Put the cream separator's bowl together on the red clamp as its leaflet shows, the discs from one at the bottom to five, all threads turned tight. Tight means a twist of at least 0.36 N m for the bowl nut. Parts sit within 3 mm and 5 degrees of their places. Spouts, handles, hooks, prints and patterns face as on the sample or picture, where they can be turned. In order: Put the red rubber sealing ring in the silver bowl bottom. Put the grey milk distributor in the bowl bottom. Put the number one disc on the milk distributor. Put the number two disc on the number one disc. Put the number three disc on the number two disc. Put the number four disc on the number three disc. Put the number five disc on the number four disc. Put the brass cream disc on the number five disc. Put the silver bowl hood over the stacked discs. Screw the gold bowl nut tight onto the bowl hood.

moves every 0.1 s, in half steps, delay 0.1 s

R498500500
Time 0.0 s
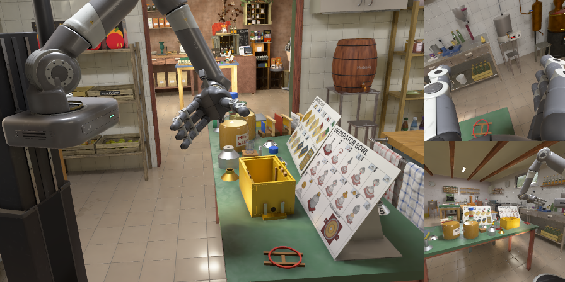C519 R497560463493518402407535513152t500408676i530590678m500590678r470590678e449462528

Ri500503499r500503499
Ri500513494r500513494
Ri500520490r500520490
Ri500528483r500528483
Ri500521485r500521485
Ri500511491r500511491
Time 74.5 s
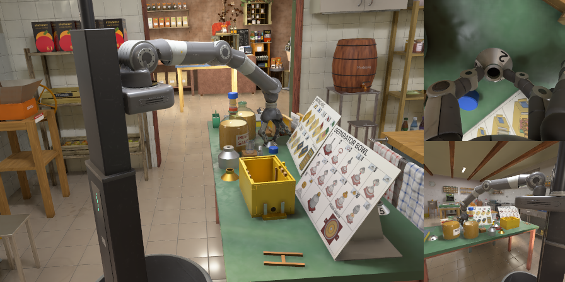C519 R574648685500600500585500553033t500470676i530616664m500526677r470616664e504529633

R494494497t500506498i500492505m500492498r500495503
R494492497t500507498i500492505m500490497r500495504
R496480496i500492505r500492505
R494464492i500492505r500493504
R490438476500504500500i500493504r500496502
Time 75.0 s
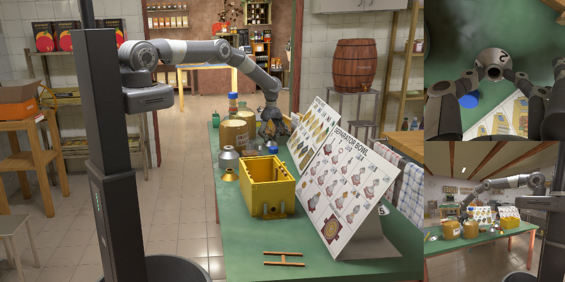C519 R574646685500600500585500553032t500471675i530605671m500526678r470609670e504526633

R484422456500510500500r500496502
R480422437500512500500r500495503
R476434418499512501500
R474444409499512501500i500498501r500496502
R473450407499512501500
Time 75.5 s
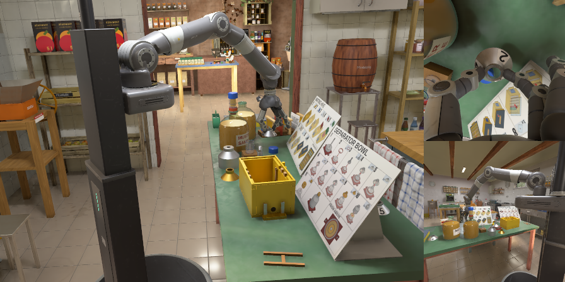C519 R570627672500600501589499546032t500471675i530599675m500526678r470600674e502497628

R471456403499512501500
R471462400499514501500
R471468400499512501500i500499500r500499500
R471470400499512501500
R471472400499512501500i500499500r500498501
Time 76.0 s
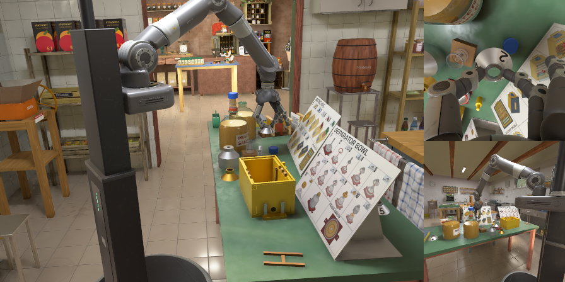C519 R562614643501600501594499534032t500471675i530596676m500526678r470597676e497471613

R471476397499512501500
R471480397499512501500
R471484397499512501500
R470486399499512501500
R468490397500514500500
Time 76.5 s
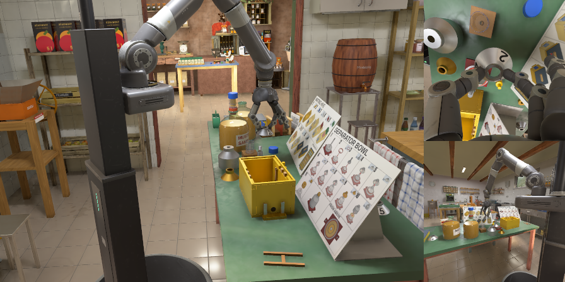C519 R555609617500600501597499524032t500471675i530596676m500526678r470596676e495460601

R470498399500514500500
R473506404499514501500
R480516428499512501500
R485522455499510501500
R491516480
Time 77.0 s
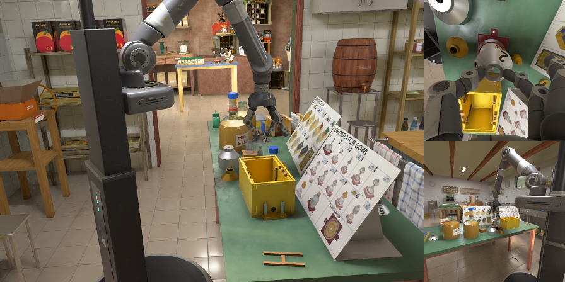C519 R548609591500600501599500512032t500471675i530596676m500526678r470595676e494455588

R494506494500502500500
R497500500
hold
hold
hold
hold
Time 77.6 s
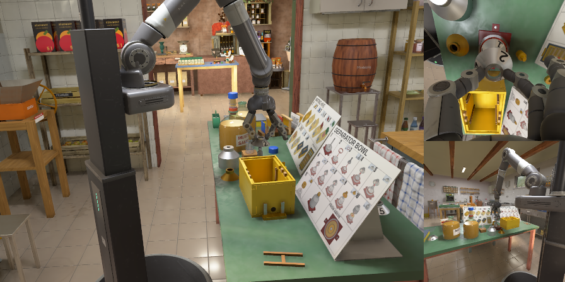C519 R548611589500600501600500509032t500471675i530596676m500526678r470595676e496456587

R497502503
hold
hold
hold
R496506499500498494500
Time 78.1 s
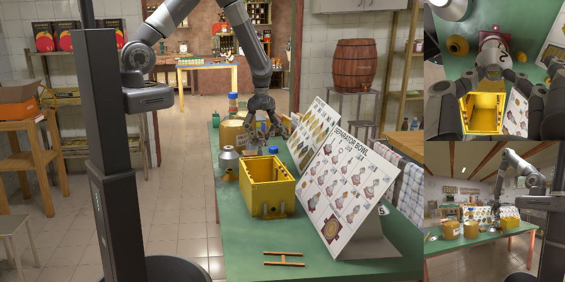C519 R548611589500600500600500509032t500471675i530596676m500526678r470595676e496456587

R494514497500496492500
R494532497500498494500
R496550499
R499554499
R499546499
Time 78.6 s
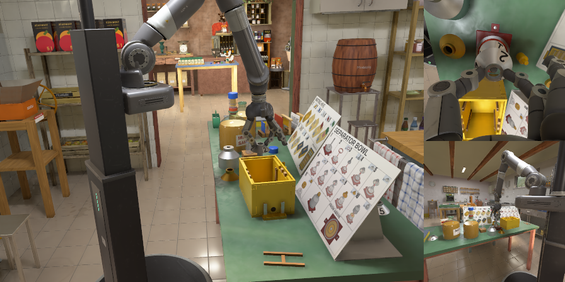C519 R547619589504600500599496511032t500471675i530596676m500526678r470595676e499460587

R497538500
R497536500
R499544499
R499550499
R497542500
